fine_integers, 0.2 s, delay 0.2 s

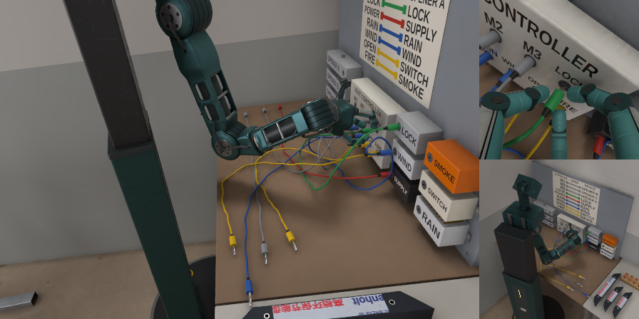R 504 -152 140, 84 3 -55, -3 -100 -9, 26, tips 0 -22 152, 17 10 151, -19 11 152. Base. Camera -55 -872 605, 21 83 -52, 94 -31 -11
50366,-15160,14000,-27063,1064,-14571,2578,0,-2210,15224,1694,978,15143,-1897,1095,15225,0,0,0

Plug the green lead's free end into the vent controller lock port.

49927,-14623,13342,-26059,1868,-17844,2682,0,-2212,15215,1894,1078,15242,-1870,1049,15218,-3,0,1
